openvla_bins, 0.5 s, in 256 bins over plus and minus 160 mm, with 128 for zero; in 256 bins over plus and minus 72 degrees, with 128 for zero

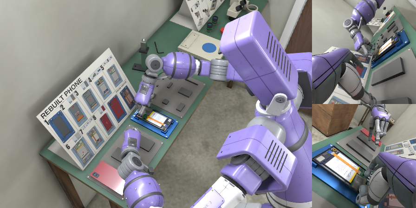R -46 28 1410, -2 63 77, -46 68 -57, 14, tips 17 26 106, 18 65 107, 6 44 74, -10 40 65. L -104 149 1277, -26 14 95, -18 96 -19, 55, tips 15 1 125, 15 -94 126, 6 -44 74, -10 -40 66. Base. Camera 1159, 0 -61 -79

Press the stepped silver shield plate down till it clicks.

129 133 133 128 127 127 0 129 135 127 129 123 127 128 128 127 129 128 127 128 128 128 128 128 128 147 128 128 128 128 128 128 128 128 128 128 128 128 128 128 128
